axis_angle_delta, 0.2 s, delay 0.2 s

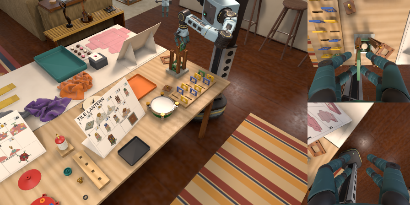R 379 -320 275, 1 0 -100, -31 -95 -1, 36, tips 19 -26 131, 19 26 131, -19 26 131, -19 -25 131. L 417 217 284, 0 0 -100, 49 -87 0, 31, tips 19 23 131, 19 -24 131, -19 -10 127, -19 9 127. Base. Camera 979 1539 1157, -17 -67 -72, -97 26 -1

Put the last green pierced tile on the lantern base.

right position: 0.0 0.0 0.0; gripper: 3.6; thumb: 0.0 0.0 0.0; index: 0.0 0.0 0.0; middle: 0.0 -0.1 0.0; ring: 0.0 0.0 0.0
left position: -0.1 0.3 -1.2; rotation: 0.04 0.10 -0.99 0.5; gripper: 3.1; thumb: 0.0 0.1 0.0; index: 0.0 0.0 0.0; middle: 0.0 1.5 -0.8; ring: 0.0 -1.5 -0.8
base: 0.0 0.0 0.0
